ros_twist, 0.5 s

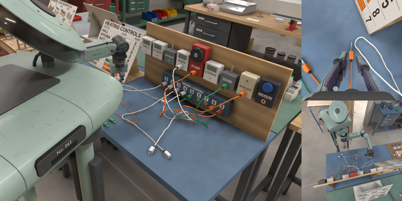R 774 206 903, 18 19 -97, 72 -70 -1, 26. Base. Camera -258 -466 1558, 78 35 -52, 44 -90 5

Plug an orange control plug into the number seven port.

twist: {linear: {x: -0.004, y: 0.001, z: -0.006}, angular: {x: 0.00, y: 0.00, z: 0.00}}
gripper: {position: 0.026}
cmd_vel: {linear: {x: 0.000, y: 0.000}, angular: {z: 0.000}}
